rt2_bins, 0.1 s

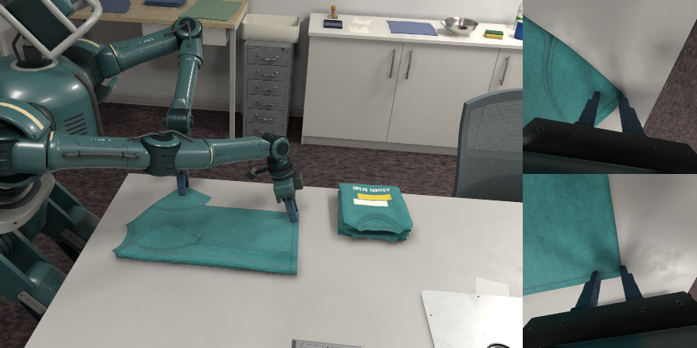R 645 38 746, 29 0 -96, 1 100 0, 34. L 330 133 744, 2 0 -100, 2 100 0, 34. Base. Camera 609 -1132 1559, -4 86 -51, 100 7 3

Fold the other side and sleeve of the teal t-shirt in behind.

0 128 127 128 128 128 128 200 128 127 128 129 129 128 200 128 128 128
